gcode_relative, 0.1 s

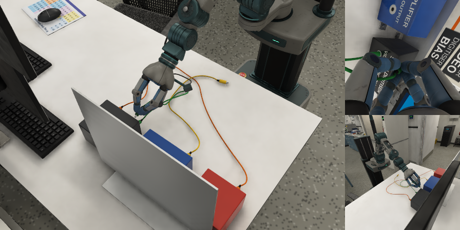R 822 -12 128, 82 3 -57, 54 -35 76, 8, tips 0 -18 156, 9 0 157, 0 9 157, -16 0 156. Camera 1212 537 994, -41 -42 -81, -68 73 -4

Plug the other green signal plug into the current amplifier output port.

G91 G1 X-10.6 Y9.2 Z-6.6 A3.5 B0.7 C-1.3 S0.0
